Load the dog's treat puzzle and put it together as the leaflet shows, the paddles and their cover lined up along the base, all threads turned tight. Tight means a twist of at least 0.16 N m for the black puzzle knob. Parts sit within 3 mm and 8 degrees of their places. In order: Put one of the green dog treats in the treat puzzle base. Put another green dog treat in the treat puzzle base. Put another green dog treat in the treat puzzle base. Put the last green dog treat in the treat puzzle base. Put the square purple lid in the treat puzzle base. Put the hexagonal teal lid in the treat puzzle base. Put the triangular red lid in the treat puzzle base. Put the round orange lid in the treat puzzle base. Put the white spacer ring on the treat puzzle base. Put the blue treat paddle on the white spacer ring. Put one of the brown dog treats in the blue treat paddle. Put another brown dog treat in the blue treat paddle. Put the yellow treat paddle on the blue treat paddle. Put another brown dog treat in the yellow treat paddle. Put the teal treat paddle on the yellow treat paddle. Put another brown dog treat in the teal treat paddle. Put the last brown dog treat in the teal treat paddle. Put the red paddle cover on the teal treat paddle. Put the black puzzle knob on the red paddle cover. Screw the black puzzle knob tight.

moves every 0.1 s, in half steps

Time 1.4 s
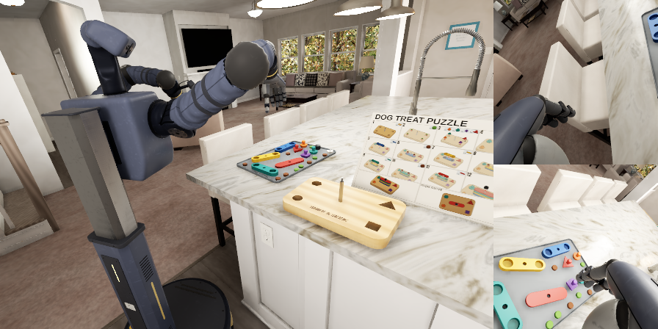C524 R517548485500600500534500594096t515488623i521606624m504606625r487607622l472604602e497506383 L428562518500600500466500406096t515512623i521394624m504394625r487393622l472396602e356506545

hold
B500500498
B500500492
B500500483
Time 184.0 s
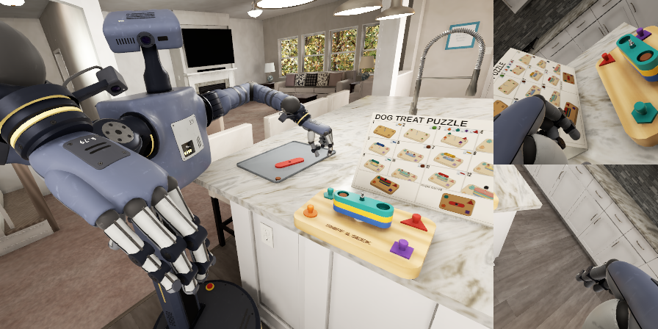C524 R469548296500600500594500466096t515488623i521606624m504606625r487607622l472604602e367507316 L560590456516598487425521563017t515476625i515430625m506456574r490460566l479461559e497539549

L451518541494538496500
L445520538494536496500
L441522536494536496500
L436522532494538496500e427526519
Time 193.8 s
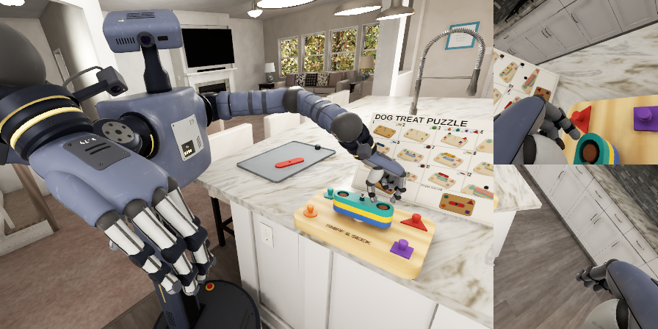C524 R469548295500600500594500466096t515488623i521606624m504606625r487607622l472604602e367507316 L580595382500600500402500518018t515476624i515430626m506456572r490460564l478460558e538540466

L482466561500512500500m500500502r500500502
L476474585500516500500m500500502l501501501
L471484602500520500500l501501501e492488620
L469494608500522502500e481490629
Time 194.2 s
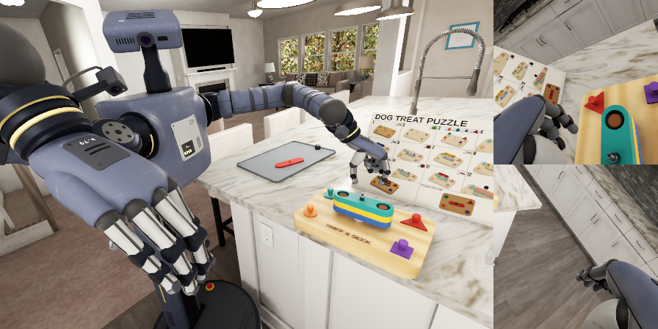C524 R469548296500600500594500466096t515488623i521606624m504606625r487607622l472604602e367507316 L575589399501600500405501530033t515486624i515420626m506457574r490460566l479461559e538537486

L467502608500524502500
L465506608500524502500
L467510608500522502500
L467512608500522502500
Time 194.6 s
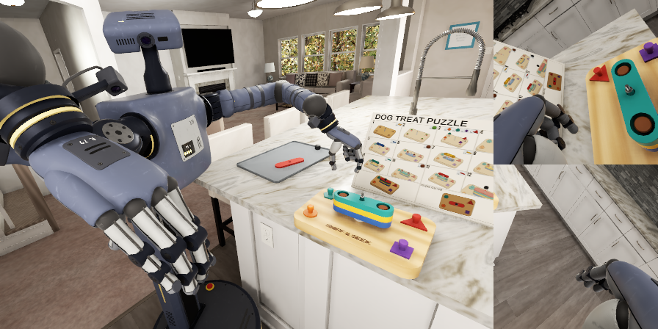C524 R469548296500600500594500466096t515488623i521606624m504606625r487607622l472604602e367507316 L568590422500600500411501546033t515487624i515420626m506456574r490460566l479461560e530538513

L467514608502522500500
L467516608502522500500e421504605
L467516608500522502500
L469518606500522502500
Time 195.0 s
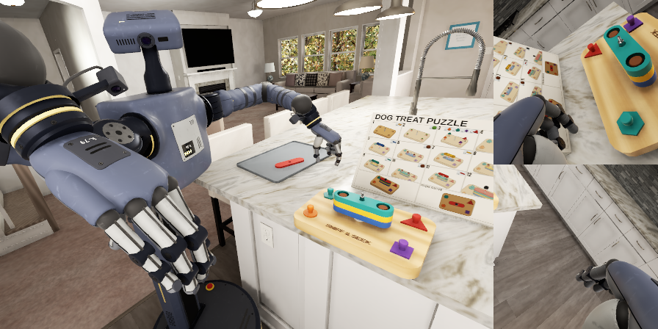C524 R469548296500600500594500466096t515488623i521606624m504606625r487607622l472604602e367507316 L561593446501600500420501560033t515487624i515420626m506456574r490460566l479461560e513540536

L469520606500522502500
L469520606500522500500
L467520606500522500500
L467524606502522502500
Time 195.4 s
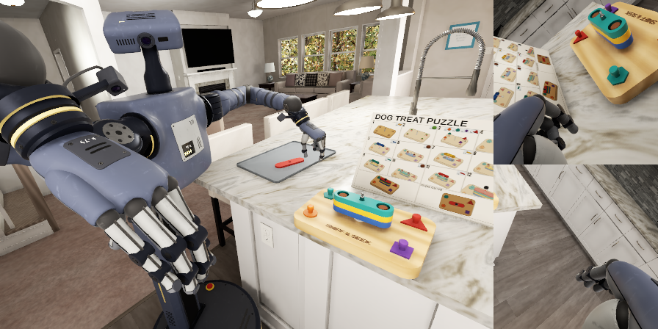C524 R469548296500600500594500466096t515488623i521606624m504606625r487607622l472604602e367507316 L554597469500600500431501572033t515487624i515420626m506456574r490460566l479461560e491542552

L469524606502524500500
L469524604500524500500
L469526604500522500500
Re500498500 L469528606502522500500e429508513
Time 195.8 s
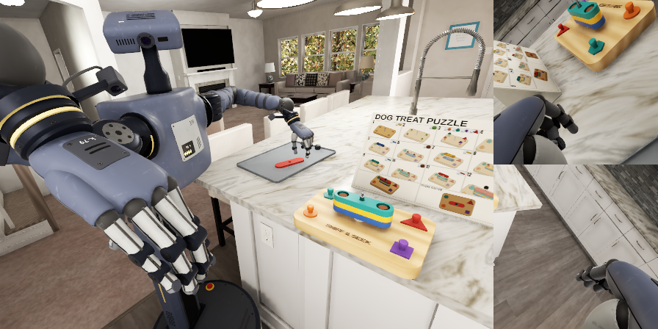C524 R469548296500600500594500466096t515488623i521606624m504606625r487607622l472604602e367507316 L547603492501600500444501583033t515487624i515420626m506456574r490460566l479461560e472542558

L469528604502522502500e439512508
L472528592500520502500
L477528579500518500500
L484524557500514500500
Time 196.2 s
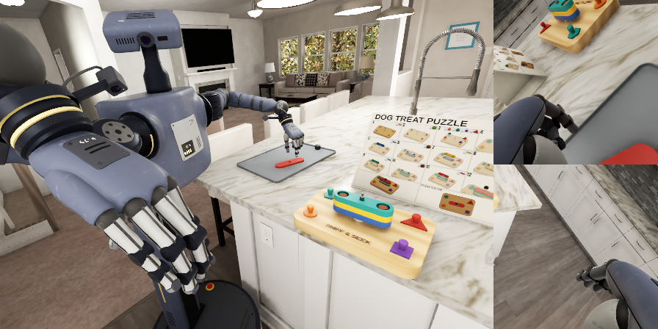C524 R468548296500600500594500466096t515488623i521606624m504606625r487607622l472604602e367507316 L541609512500600499456501590033t515487624i515420626m506456574r490460566l479461560e461544559

L489518537502510500500
L495510520
hold
hold
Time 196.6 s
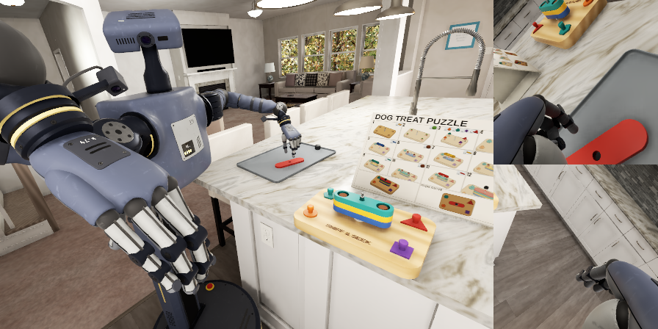C524 R469548296500600500594500466096t515488623i521606624m504606625r487607622l472604602e367507316 L540611518500600500460500592033t515487624i515420626m506456574r490460566l479461560e459544559

hold
hold
L500514498
L500530498
L498540500
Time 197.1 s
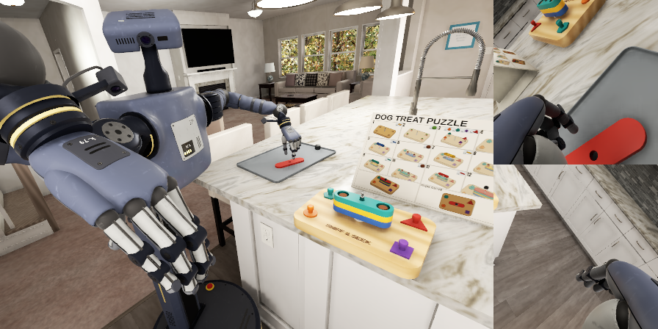C524 R468548296500600500594500466096t515488623i521606624m504606625r487607622l472604602e367507316 L540615517500600500460500592033t515487624i515420626m506456574r490460566l479461560e460544559

L500542500
L500534500
L500524500t500495500i500504500
L498514500t500494500i500505500
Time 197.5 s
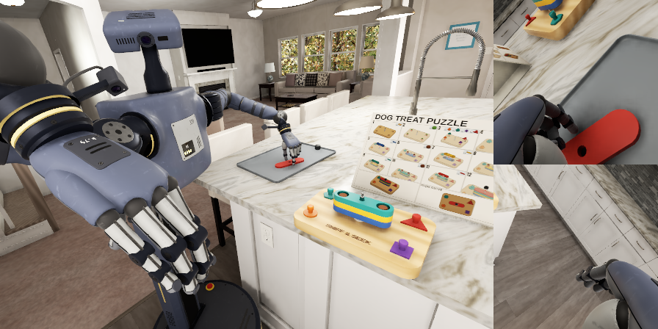C524 R469548296500600500594500466096t515488623i521606624m504606625r487607622l472604602e367507316 L540622517500600500460500592032t515486624i515421626m506456574r490460566l479461560e463544559

L500506498i500505500
Lt500496500i500505500
Lt501500500i500502500
L498504502t501494499i501506499m500500499r500500499l500500499
Lt501489498i501512498m500500497r500500497l500500497
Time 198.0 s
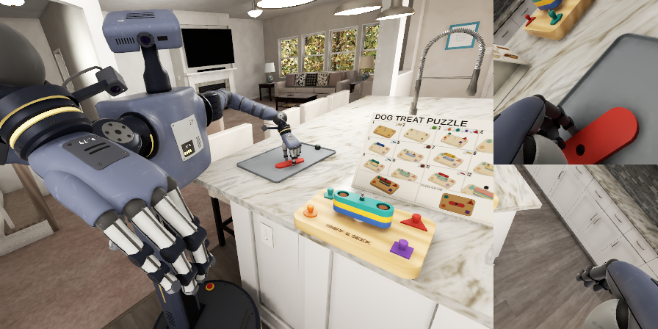C524 R468548296500600500594500466096t515488623i521606624m504606625r487607622l472604602e367507316 L540623517501600500460500592026t515481624i515424625m506456574r490460566l479461559e463544559

L500502502t501486497i502515497
L500492500500498502500t500487498m500500497r500500497l501500497
L504478494500496500500t500486498i501516497m500500497r500500497l501499498
L516468477500490500500m500500497l501499498
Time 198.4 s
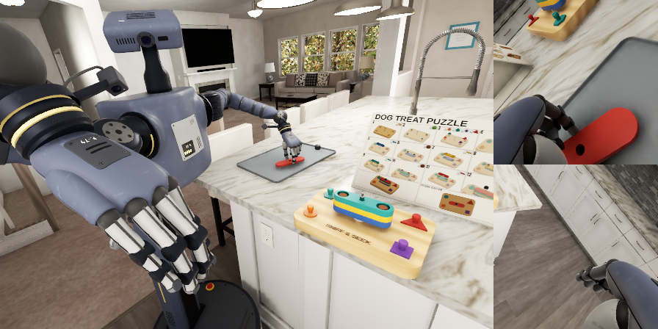C524 R469548296500600500594500466096t515488623i521606624m504606625r487607622l472604602e367507316 L541620516500600500458500591025t515481624i515425625m506456570r491460562l479460555e462544559

L527464460500482500500i501515497m500500497r499500497l500500498
L536460442500472500500t501485497m500500497r499500497l500500498e522498497
L543460429500466500500e532498496
L545462423500464500500m500500497r500499497l500499498
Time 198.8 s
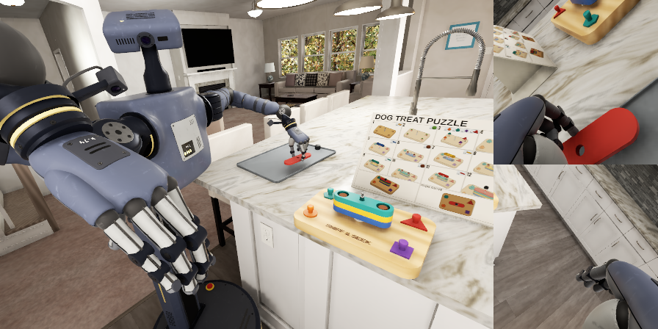C524 R469548296500600500594500466096t515488623i521606624m504606625r487607622l472604602e367507316 L549611503500600500440500580025t515481624i515425625m506456567r490460559l479460553e467543559

L545466421500462500500
L542468419500462500500m500500497l500499498
L540468416500462500500
L536470418500460500500m500499498r500499499l500499499
